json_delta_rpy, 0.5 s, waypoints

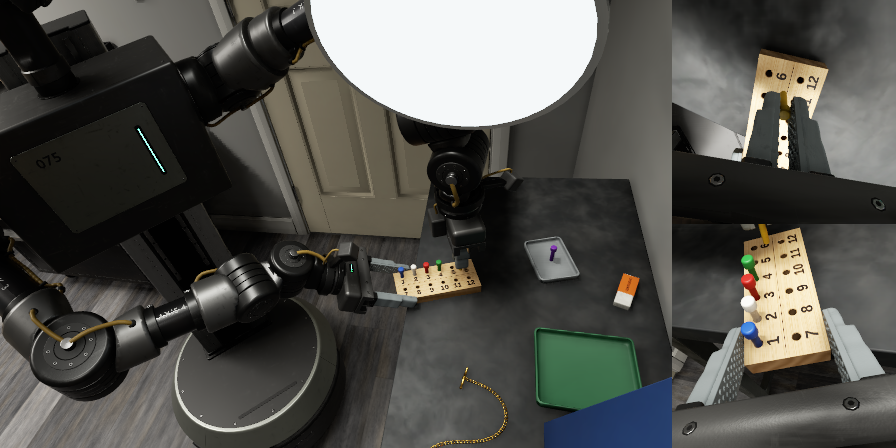R 461 345 18, 37 80 -47, 91 -42 0, 60. L 500 434 61, 0 0 -100, 90 -43 0, 9. Camera 879 117 654, -69 23 -69, 48 85 -20

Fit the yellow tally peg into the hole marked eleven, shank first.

{"right": {"position": {"x": 0.1, "y": 0.0, "z": -0.2}, "rotation": {"roll": 0.1, "pitch": 0.1, "yaw": 0.0}, "grip": 0.44}, "left": {"position": {"x": 7.8, "y": -15.3, "z": -6.3}, "rotation": {"roll": 0.0, "pitch": -0.1, "yaw": 0.0}, "grip": 0.00}}
